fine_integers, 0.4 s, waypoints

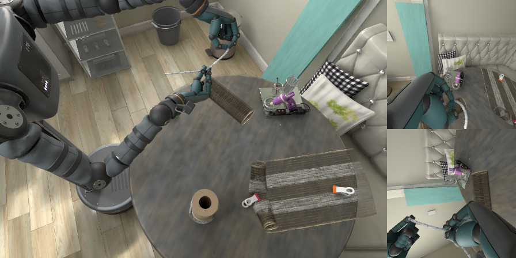R 579 -30 1041, 49 83 28, 70 -18 -69, 0, tips 15 40 125, 26 50 126, 6 50 125, -10 43 56, -22 42 51. L 648 -25 1108, 10 -61 -79, -94 -31 12, 0, tips 18 -37 107, 20 -52 109, 6 -45 63, -10 -43 56, -22 -42 51. Camera 413 -503 1595, 12 44 -89, 97 -26 0
57889,-3049,104076,-13655,-1696,-11093,0,1478,3951,12518,2572,4951,12551,597,5018,12536,-981,4258,5577,-2182,4158,5106,64751,-2526,110790,21295,-14811,6234,0,1779,-3739,10690,1968,-5178,10851,648,-4505,6254,-1045,-4306,5584,-2186,-4171,5102

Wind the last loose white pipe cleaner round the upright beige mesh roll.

58196,-4669,106225,-11808,-1035,-14052,0,1595,5609,11944,2185,4057,12253,544,4369,12194,-1005,4254,5563,-2148,4159,5113,63021,-2201,109612,22192,-9555,4528,0,1856,-5076,9916,2137,-3971,9968,649,-4485,6316,-1066,-4340,5558,-2121,-4099,5129
